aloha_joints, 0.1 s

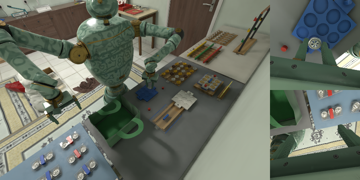R joints 22 132 -30 127 138 -67 30, 310 -455 215, 0 0 -100, 0 -100 0, 110. L joints 98 30 -111 123 102 -87 54, 367 99 51, 1 1 -100, -92 -40 -1, 33. Torso joints 291. Base. Camera 811 -423 741, -53 44 -73, 68 73 -6
[1.715, 0.515, -1.940, 2.143, 1.781, -1.510, 0.945, 0.30, 0.377, 2.310, -0.531, 2.219, 2.407, -1.172, 0.530, 1.00, 0.291, 0.000, 0.000, 0.000]

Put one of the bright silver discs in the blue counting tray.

[1.707, 0.349, -1.918, 2.053, 1.816, -1.515, 0.967, 0.27, 0.379, 2.310, -0.532, 2.219, 2.408, -1.172, 0.530, 1.00, 0.291, 0.000, 0.000, 0.000]
